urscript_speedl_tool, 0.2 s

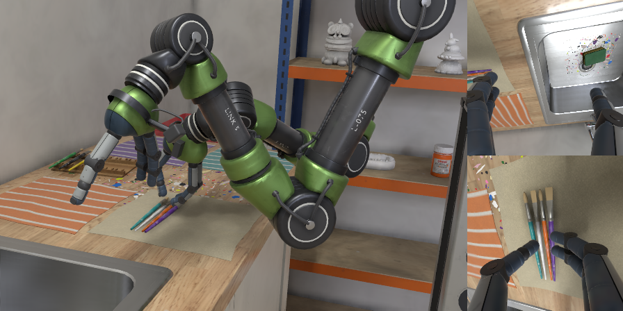R -110 374 1039, -26 95 16, 91 29 -31, 16, tips 0 -17 146, 12 16 147, -12 16 146. L -164 267 771, -24 97 7, -50 -6 -86, 126, tips 0 75 145, 12 -74 147, -12 -74 147. Base. Camera 1330, 1 27 96, 100 -5 0

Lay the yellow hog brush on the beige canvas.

speedl(in_tool([0.066, -0.075, -0.022, 0.00, 0.00, 0.00]), a=5) # right
rq_move(223) # right
set_thumb([0.000, 0.000, 0.000]) # right
set_index([0.000, 0.000, 0.000]) # right
set_middle([0.000, 0.000, 0.000]) # right
speedl(in_tool([0.000, 0.000, 0.000, 0.00, 0.00, 0.00]), a=5) # left
rq_move(0) # left
set_thumb([0.000, 0.000, 0.000]) # left
set_index([0.000, 0.000, 0.000]) # left
set_middle([0.000, 0.000, 0.000]) # left
set_base([0.000, 0.000, 0.00])
